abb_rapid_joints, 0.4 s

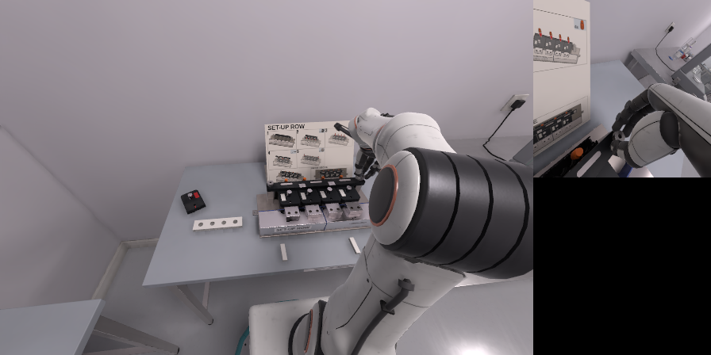R joints 25 4 107 -49 54 49, 551 -305 956, 1 1 -100, 37 -93 0, 15, tips 21 49 177, 34 85 178, 8 86 177, -14 61 80, -31 59 72. Torso joints 383. Base. Head -6 42. Camera 24 147 1457, 74 -8 -67, -10 -99 0
MoveAbsJ [24.6,3.6,107.0,-48.5,53.5,48.8], vmax, fine, tool0;
g_MoveTo 14.6;
Set_thumb [21.4,49.4,176.5];
Set_index [34.4,84.5,177.8];
Set_middle [8.5,86.1,177.0];
Set_ring [-14.3,61.0,79.7];
Set_little [-31.1,59.1,72.4];
Set_torso [383.3];
Set_base [0.0,0.0,0.0];
Set_head [-6.0,42.0];

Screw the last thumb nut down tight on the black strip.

MoveAbsJ [18.6,17.5,89.4,-65.8,93.2,74.8], vmax, fine, tool0;
g_MoveTo 0.0;
Set_thumb [25.1,79.9,164.6];
Set_index [31.2,69.3,172.5];
Set_middle [8.1,72.9,171.8];
Set_ring [-14.6,60.7,79.8];
Set_little [-30.5,58.9,72.6];
Set_base [-0.2,0.0,0.0];
